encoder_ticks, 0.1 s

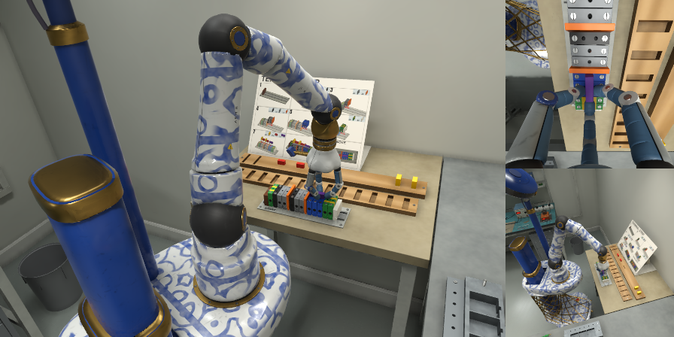R joints -38 19 -41 122 21 46 -7, 425 27 72, -1 4 -100, 99 -16 -2, 16, tips 0 -16 146, 13 7 147, -14 8 146. Torso joints 480. Base. Camera -259 -495 675, 56 65 -51, 72 -68 -9
1613,2265,1585,3439,2283,2569,1973,16,0,-16,146,13,7,147,-14,8,146,480,0,0,2048

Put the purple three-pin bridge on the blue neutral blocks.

1613,2264,1584,3438,2282,2570,1974,19,0,-17,146,15,8,147,-16,9,146,480,0,0,2048
